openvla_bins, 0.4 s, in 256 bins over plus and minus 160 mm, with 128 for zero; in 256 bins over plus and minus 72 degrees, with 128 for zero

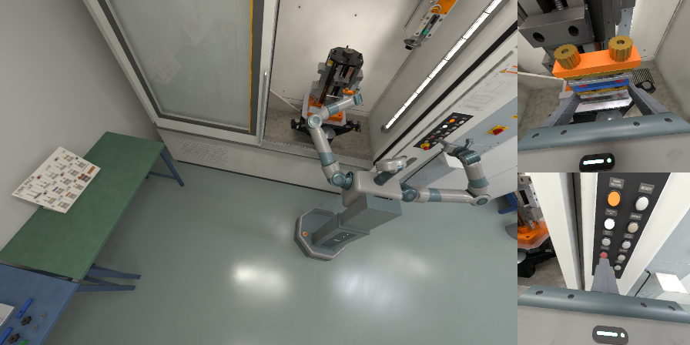R 1300 -224 1325, 16 -53 83, 98 20 -6, 0. L 715 -588 1549, 12 -30 95, 98 20 -6, 110. Base. Camera 1460, 5 -52 -85

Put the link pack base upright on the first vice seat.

127 128 128 128 128 128 1 95 111 162 127 128 128 169 128 128 128
